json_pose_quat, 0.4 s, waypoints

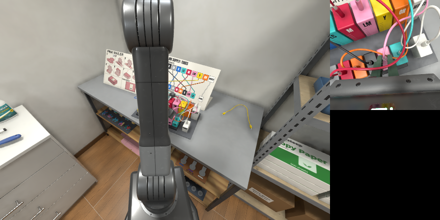R 455 -110 85, 34 -38 -86, -75 -67 0, 11. Base. Head -7 44. Camera -88 -10 672, 71 -9 -70, -12 -99 0
{"arm": {"position": [0.455, -0.110, 0.085], "rotation": [0.110, 0.879, -0.394, 0.244], "gripper": 0.011}, "base": [0.000, 0.000, 0.000], "head": [-0.120, 0.774]}

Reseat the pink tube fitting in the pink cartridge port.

{"arm": {"position": [0.457, -0.113, 0.081], "gripper": 0.000}}
